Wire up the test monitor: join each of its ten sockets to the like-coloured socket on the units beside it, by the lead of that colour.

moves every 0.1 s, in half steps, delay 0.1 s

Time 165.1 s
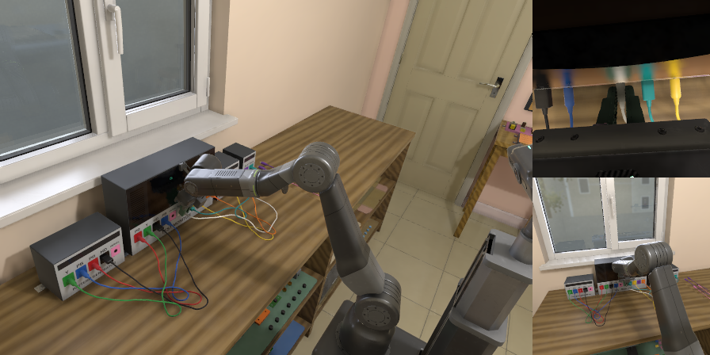C531 R451698505466591524556500583011e544609447

hold
R504498499
hold
R504498499500500500511
hold
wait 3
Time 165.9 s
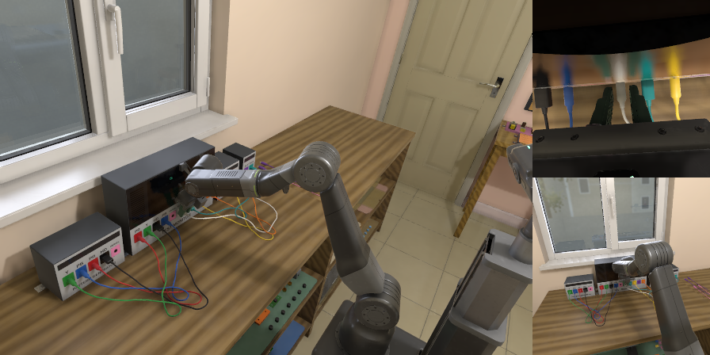C531 R452698505465591524556500583022e545608447

hold
R510486499
R525464501
R544454516500502500503
R560464541
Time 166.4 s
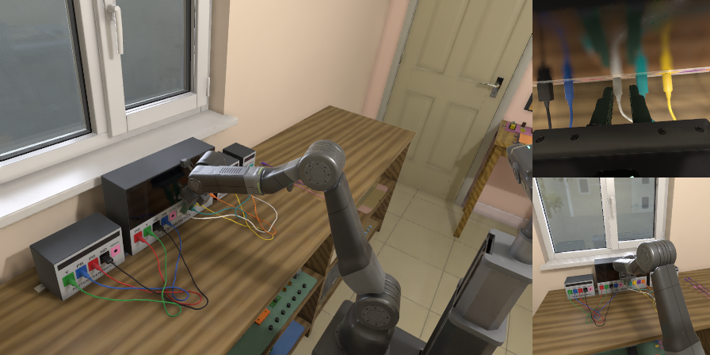C531 R454695505465591524556500583022e547607446

R566480562500504500500
R570490573500506500500
R571498577500508500500
R572500579500508500500
R572498579500508500500
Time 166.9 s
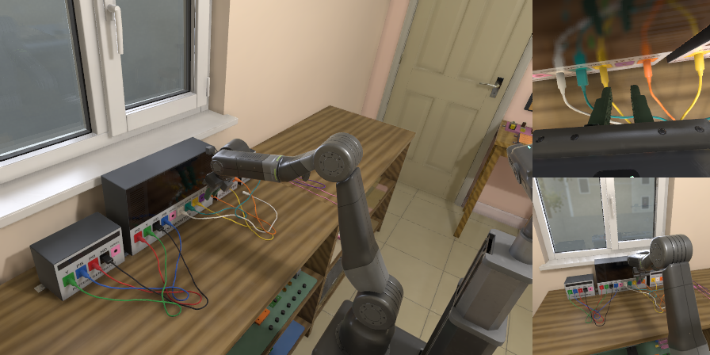C531 R471690521466591525560500580025e557603451

R572498579500510500500
R572500579500510500500
R572502579502508499500
R569504578502508499500
R569512577500508500500
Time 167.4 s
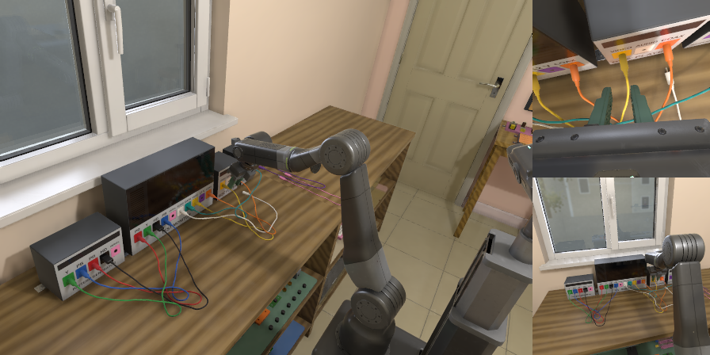C531 R492690545468591528566500575025e563603459

R565518572500506500500
R558520562500504500500
R540516542502504499500
R518508518
hold
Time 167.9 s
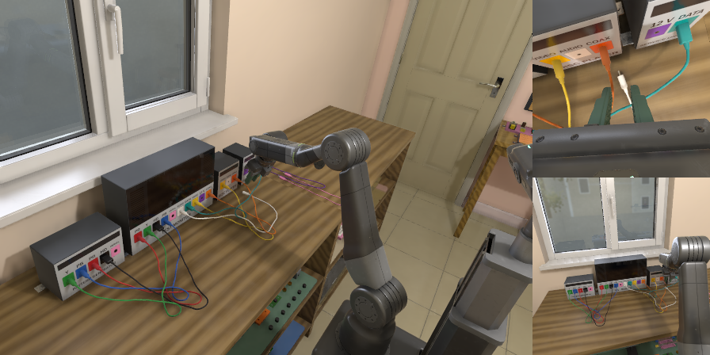C531 R506695562469591529570500571025e566606469

hold
hold
hold
R499498496
hold
hold
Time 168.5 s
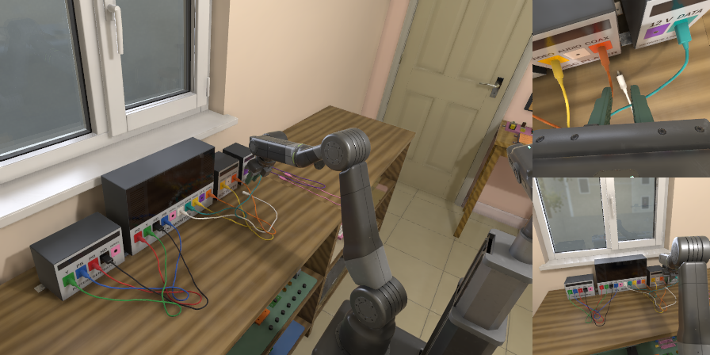C531 R506695561470591530570500571025e566606469

R501498498
hold
R502498499500496500500
R508500512500484500500
R516500526500470500500
R521502535500464500500
R520502532500466500500
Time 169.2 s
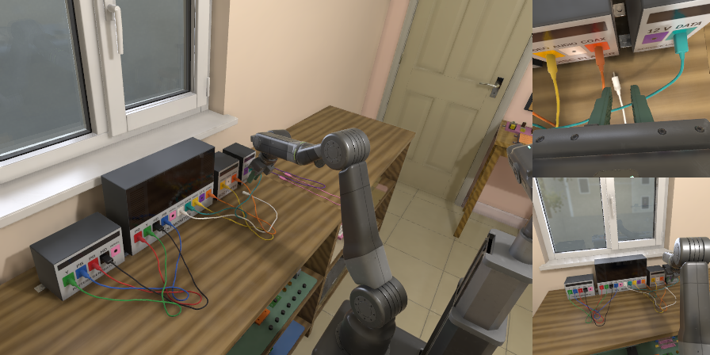C531 R508695565466591525558500581025e566607472

R512500519500478500500
hold
hold
hold
R495506485
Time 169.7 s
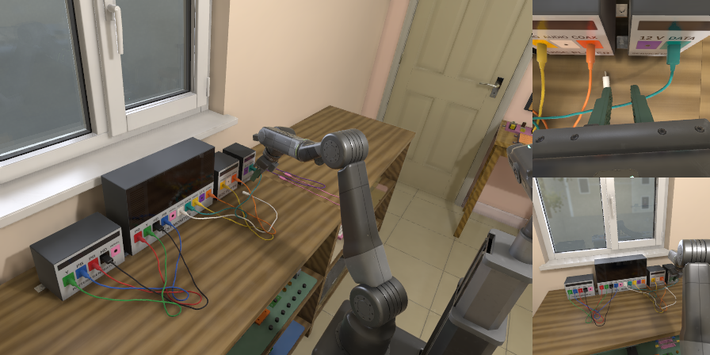C531 R510696569463591520547500588025e567609477

R488516474
R480534483
R477548501
R479550506
R481540499
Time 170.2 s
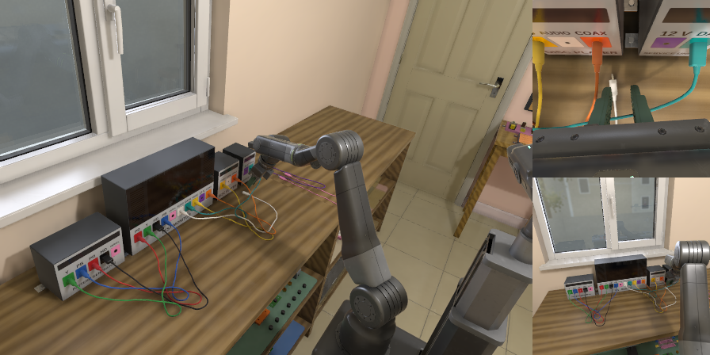C531 R506705567463591520547500588025e564611478

R487522485
R491510476
R496510480
R500520492
R499516498
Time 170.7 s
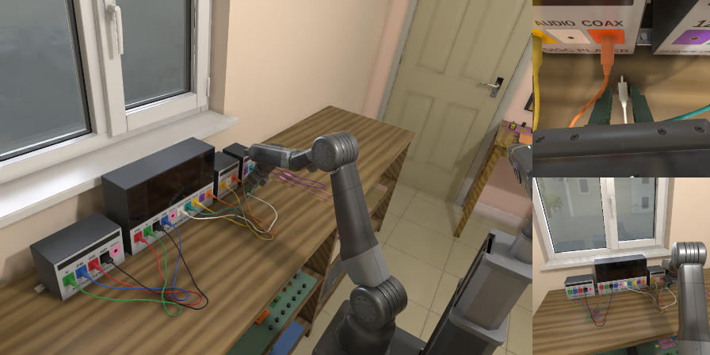C531 R503711563463591520547500588024e561612478

hold
hold
R502498499500500500476
hold
hold
hold
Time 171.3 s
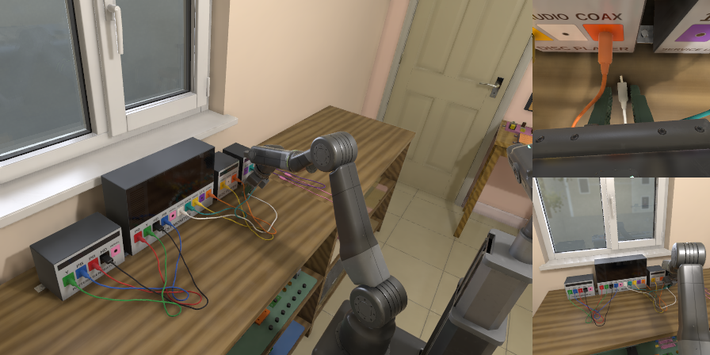C531 R503712564463591520547500588019e561613479

hold
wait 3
R512466490
R525434484
R533412478500504500500
R526412474500508500500
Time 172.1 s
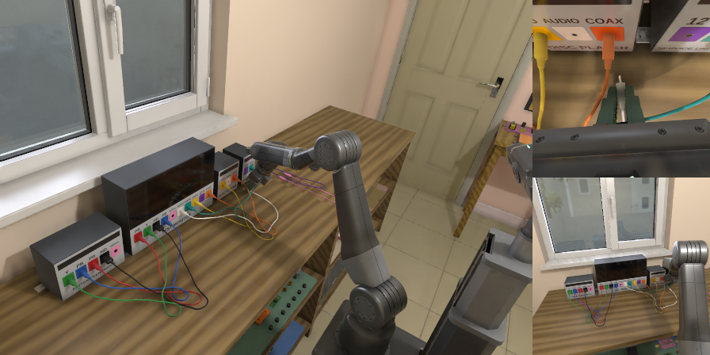C531 R505708563463591520547500588011e564610476

R500428471500510500500
R468456470500510500500
R441490476500508500500
R426512484500506500500
R437534498500504500500
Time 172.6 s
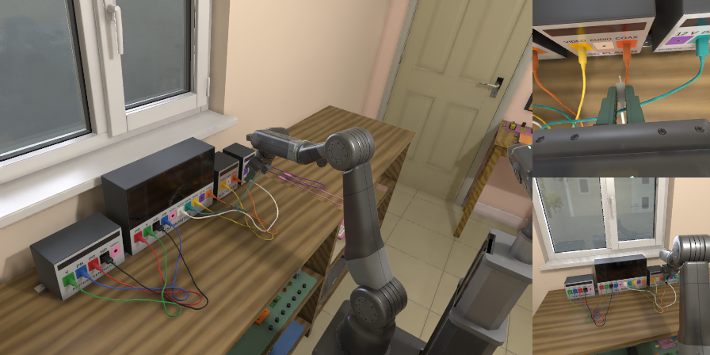C531 R504691556464591523554500584011e566604467

R455542511
R480528510
R494508502
hold
hold
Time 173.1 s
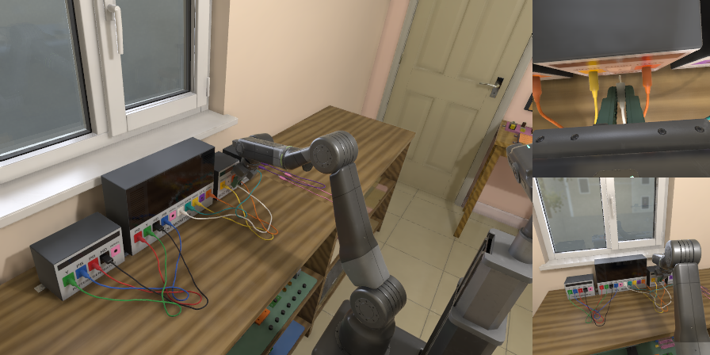C531 R492698557465591523556500583011e559609471

R497498503
R492498507
R488498508
R487498506
R491498505
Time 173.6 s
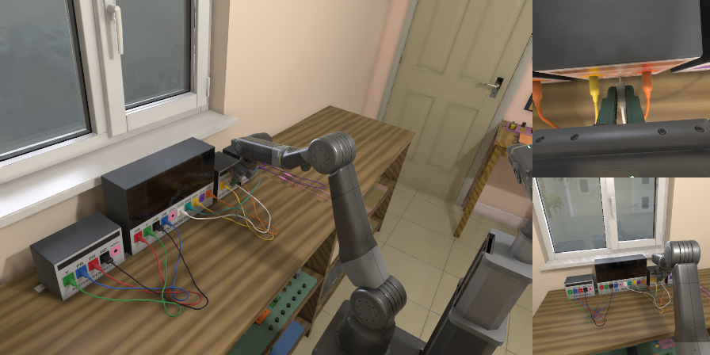C531 R490698558465591523556500583011e558611472

hold
hold
R498498499
R496498501
R491498505
R487498506
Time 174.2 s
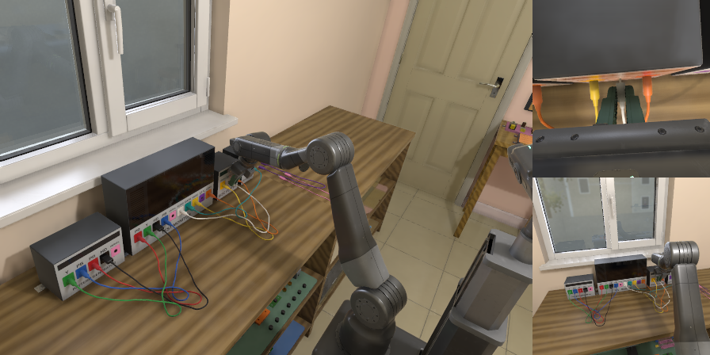C531 R489698559466591523556500583011e557611472

R489498505
hold
hold
R491498505
R489498505
R489498505
